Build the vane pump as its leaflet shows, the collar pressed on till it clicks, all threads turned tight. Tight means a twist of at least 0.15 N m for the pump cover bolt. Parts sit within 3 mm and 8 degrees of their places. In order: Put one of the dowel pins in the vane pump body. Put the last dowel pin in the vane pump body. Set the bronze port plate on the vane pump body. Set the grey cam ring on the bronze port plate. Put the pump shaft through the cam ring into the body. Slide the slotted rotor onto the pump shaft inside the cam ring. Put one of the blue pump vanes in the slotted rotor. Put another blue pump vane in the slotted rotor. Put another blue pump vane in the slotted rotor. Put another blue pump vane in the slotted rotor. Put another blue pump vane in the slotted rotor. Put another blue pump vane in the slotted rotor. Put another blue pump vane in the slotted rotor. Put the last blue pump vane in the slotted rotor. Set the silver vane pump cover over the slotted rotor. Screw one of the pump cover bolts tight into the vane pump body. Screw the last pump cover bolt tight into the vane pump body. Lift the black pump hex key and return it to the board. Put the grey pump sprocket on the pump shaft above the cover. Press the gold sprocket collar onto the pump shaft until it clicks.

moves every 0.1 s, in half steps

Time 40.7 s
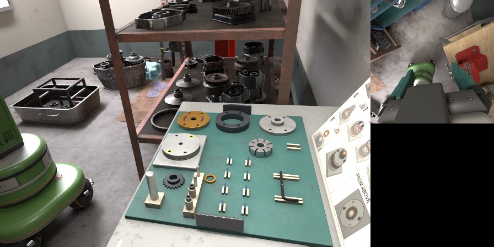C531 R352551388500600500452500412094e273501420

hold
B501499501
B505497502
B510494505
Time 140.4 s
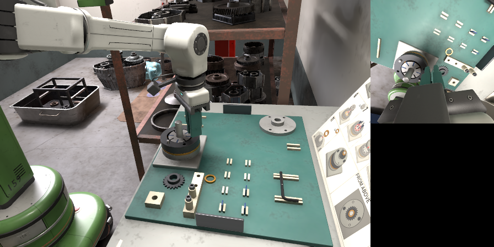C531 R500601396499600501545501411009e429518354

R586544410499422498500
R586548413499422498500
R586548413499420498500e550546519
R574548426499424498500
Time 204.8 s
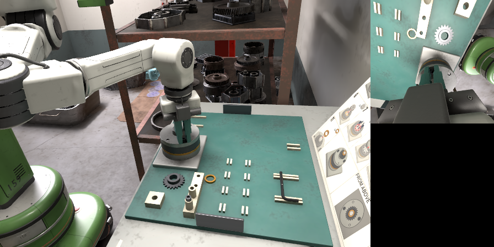C531 R490608404500600500401501487012e423542350

R500500500501616502500e498518501
R500500500502592499500
R500500500502548499500
hold
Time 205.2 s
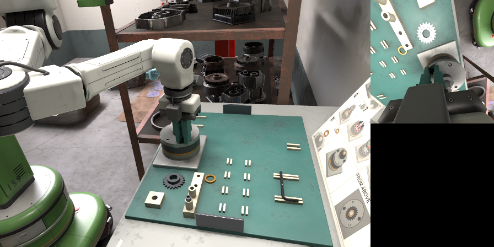C531 R490608404501600501408500538012e422546350

R500500500500502500500
hold
R500500500500500500510
R500500500500500500508
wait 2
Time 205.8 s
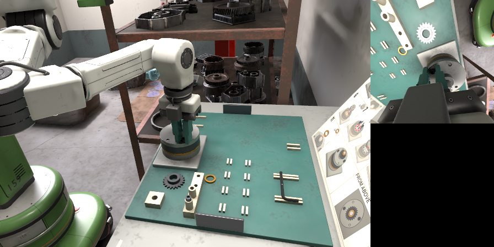C531 R490608404501600501408500538020e422546351

hold
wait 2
R500492500
R500482500500496500500
R500474491500474500500
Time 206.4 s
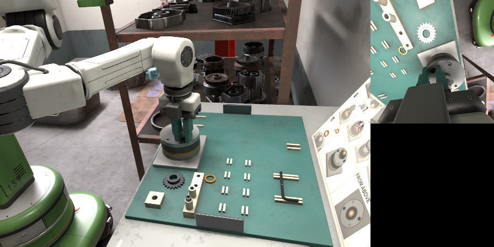C531 R490607404500600501407500537020e422545350

R501472479500446500500e494468497
R501478463500422500500e483466493
R501488454500404500500e476478492
R502494447500396500500e477484494
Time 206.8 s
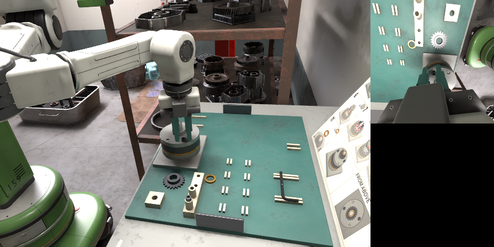C531 R491602397500600501401500487020e419539349

R503498444500394500500e474488493
R504502442499392498500e478492496
R503504440499392498500e478494496
R502504438498392501500e482488496
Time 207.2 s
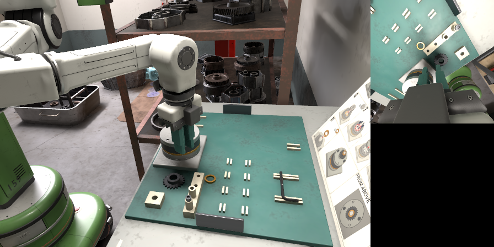C531 R492602385500600501438501421020e414537348

R502506438498394501500
R502502438500394500500
R503504440500392500500e485494497
R501510441500392500500e490494498
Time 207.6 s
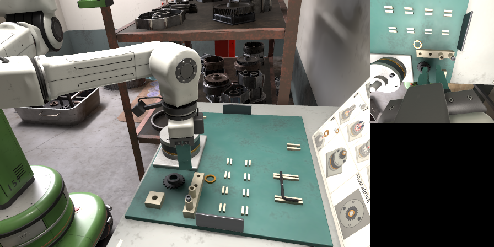C531 R492604372499600500511500401020e410536347

R502510443499392498500e490496498
R502512447499394498500e491502496
R502514452499398498500e493504499
R503520462500416500500e500508500
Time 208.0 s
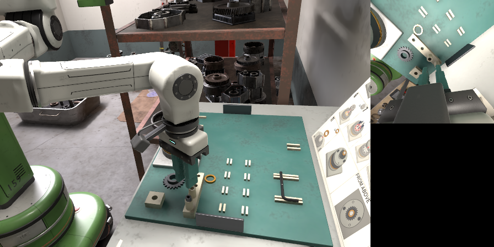C531 R493606361500600500576500435020e408536347

R501526475500436500500
R501530488500464500500
R500528496
R500524500
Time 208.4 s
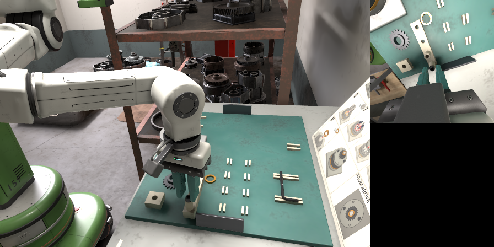C531 R493612357500600500592501461020e409540347

R500516500
R498510501
hold
R500500500
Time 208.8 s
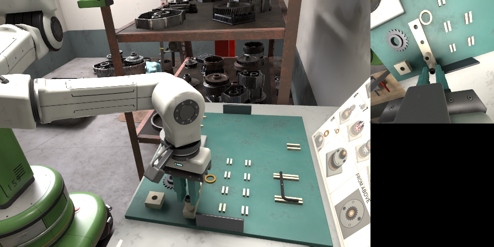C531 R493615357500600500592500461020e409541347

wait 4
R500498500500498500480
hold
hold
hold
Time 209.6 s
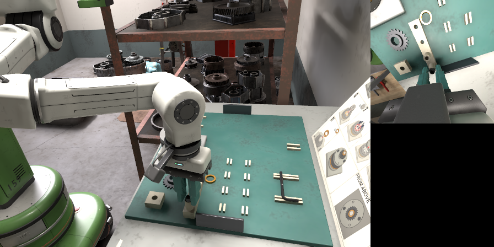C531 R493615357500600500592500461020e409541347

R498500501
hold
hold
R500500500
R500496500
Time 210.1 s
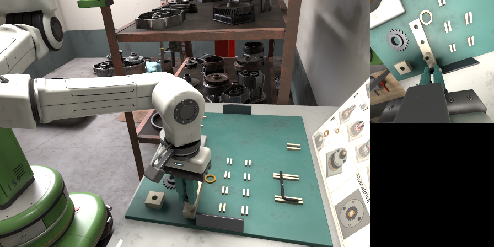C531 R493615357500600500592500461011e409541347

R500488500
R500474500
R500462500e497476499
R500456500e499468498
